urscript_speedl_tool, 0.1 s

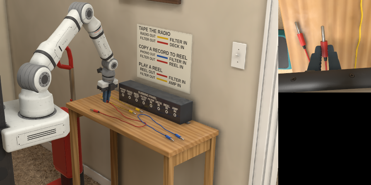R -183 812 2180, -12 98 13, 72 0 69, 12. Camera 879, 0 33 94, 100 0 0

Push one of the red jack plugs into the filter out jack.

speedl(in_tool([-0.030, 0.087, -0.132, -0.12, 0.00, 0.69]), a=5)
rq_move(255)
